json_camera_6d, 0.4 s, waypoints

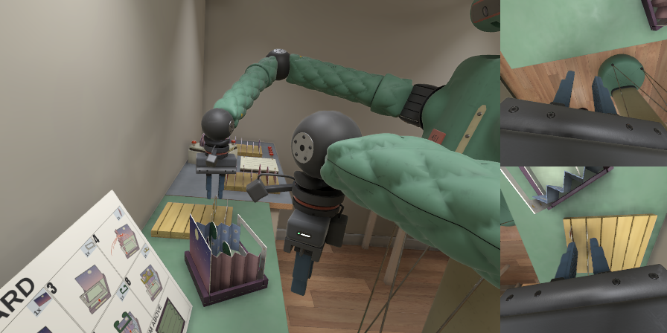R -104 82 837, -8 94 33, -98 -1 -21, 22. L 79 168 433, -8 94 33, 40 -27 88, 30. Camera 519, 8 -94 -33
{"right": {"position": [-0.104, 0.082, 0.837], "rotation": [0.189, 0.344, -0.920, -0.978, -0.013, -0.206], "gripper": 0.022}, "left": {"position": [0.079, 0.168, 0.433], "rotation": [-0.913, -0.207, 0.351, 0.399, -0.274, 0.875], "gripper": 0.030}}

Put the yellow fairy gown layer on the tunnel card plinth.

{"right": {"position": [-0.116, 0.088, 0.928], "rotation": [0.008, 0.333, -0.943, -0.997, -0.075, -0.035], "gripper": 0.022}, "left": {"position": [0.080, 0.169, 0.432], "rotation": [-0.913, -0.207, 0.351, 0.399, -0.274, 0.875], "gripper": 0.030}}
